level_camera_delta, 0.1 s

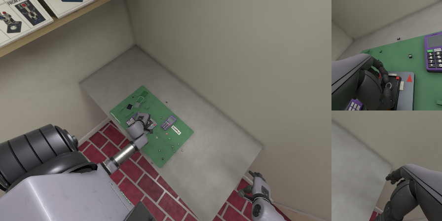R 416 758 -90, 0 100 0, 70 0 71, 96, tips 15 -12 123, 26 105 124, 5 106 125, -16 106 122, -40 102 103. L -127 869 268, 6 100 0, -11 0 -99, 3, tips 15 -32 108, 22 -57 110, 5 -45 64, -12 -43 57, -28 -39 52. Base. Head 45 68. Camera 889, 0 92 38, 100 0 0

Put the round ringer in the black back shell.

R500500500t500500500i500500500m500500500r500500500 L500501500500500500499t500500499i500499500m500500500r500501500l500500500 B500500500
